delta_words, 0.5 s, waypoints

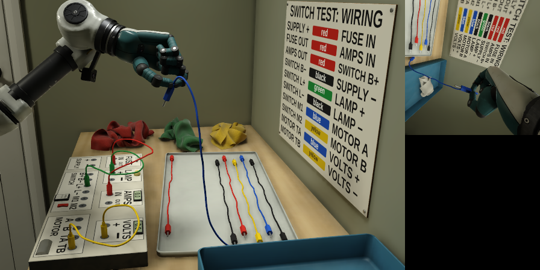R -46 153 744, 53 46 -71, 80 1 60, 0, tips 16 38 106, 19 52 108, 7 45 62, -10 43 56, -22 42 51. Base. Camera 503, 0 31 95, 100 0 0

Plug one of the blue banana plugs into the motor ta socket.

R right 76 up 50 away 12 tipaway 0 open 1t503512494i502489493m500500501r500500500l501499500 B500500500
